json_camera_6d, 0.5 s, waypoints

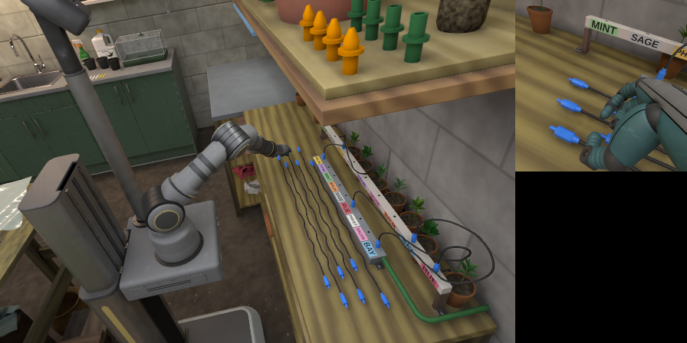R 98 -69 1355, 2 36 93, 98 -20 5, 11, tips 14 23 90, 15 56 91, 5 36 62. Base. Camera 814, -13 -79 -60
{"arm": {"position": [0.098, -0.069, 1.355], "rotation": [-0.210, -0.910, 0.358, 0.977, -0.204, 0.055], "gripper": 0.011, "thumb": [0.014, 0.023, 0.090], "index": [0.015, 0.056, 0.091], "middle": [0.005, 0.036, 0.062]}, "base": [0.000, 0.000, 0.000]}

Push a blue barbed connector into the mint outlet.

{"arm": {"position": [0.097, -0.056, 1.406], "rotation": [-0.203, -0.911, 0.359, 0.979, -0.199, 0.048], "gripper": 0.011, "thumb": [0.014, 0.023, 0.090], "index": [0.015, 0.056, 0.091], "middle": [0.005, 0.037, 0.063]}, "base": [0.000, 0.000, 0.000]}
